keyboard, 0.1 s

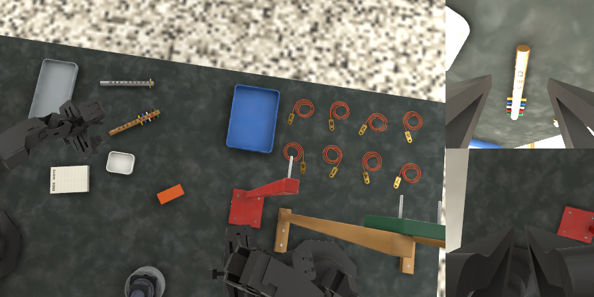R 20 658 -135, -14 97 -21, -11 19 97, 9. L -329 902 194, 38 90 19, -46 1 89, 45. Camera 965, 0 99 16, 100 0 0

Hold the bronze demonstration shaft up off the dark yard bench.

R> a10 f11 w12 i2 e1 l1 L> d2 f7 w2 x3
